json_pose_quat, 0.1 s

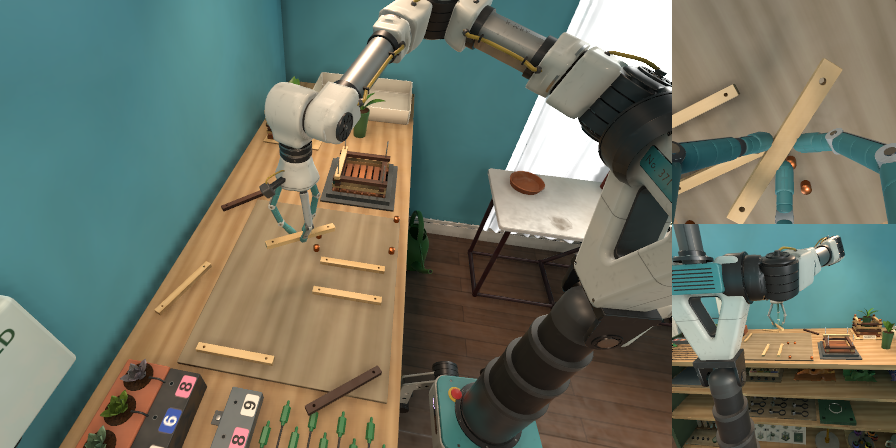R 580 -134 135, 0 3 -100, 50 -87 -2, 18, tips 0 -17 200, 13 8 199, -13 8 199. Base. Camera 461 407 721, 5 -70 -71, -99 -10 3
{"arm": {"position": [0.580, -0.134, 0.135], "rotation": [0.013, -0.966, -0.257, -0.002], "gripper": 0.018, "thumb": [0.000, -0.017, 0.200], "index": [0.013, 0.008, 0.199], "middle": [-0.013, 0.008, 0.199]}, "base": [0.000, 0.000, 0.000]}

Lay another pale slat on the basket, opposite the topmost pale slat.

{"arm": {"position": [0.549, -0.195, 0.146], "rotation": [0.016, -0.940, -0.340, 0.005], "gripper": 0.004, "thumb": [0.000, -0.010, 0.198], "index": [0.011, 0.003, 0.198], "middle": [-0.011, 0.003, 0.198]}}
